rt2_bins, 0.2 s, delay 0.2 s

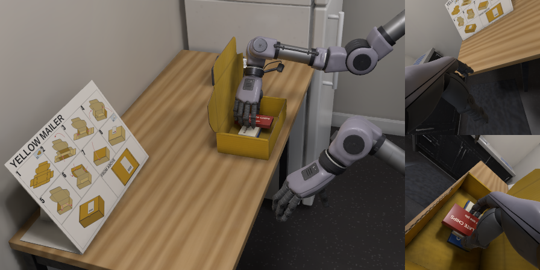R 604 -104 898, 0 0 -100, 16 99 0, 59, tips 15 9 125, 24 83 126, 5 83 125, -14 84 122, -35 79 110. L 438 371 964, 0 0 -100, -97 -25 0, 96, tips 15 12 123, 26 -106 124, 5 -106 126, -16 -107 122, -39 -101 104. Base. Camera 447 1290 1809, 19 -80 -57, -98 -19 -7

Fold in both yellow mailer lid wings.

0 128 128 128 128 128 128 67 128 129 128 128 128 128 128 128 128 128 128 128 128 128 128 128 128 128 128 128 128 0 128 128 128 128 128 128 128 128 128 128 128 128 128 128 128 128 128 128
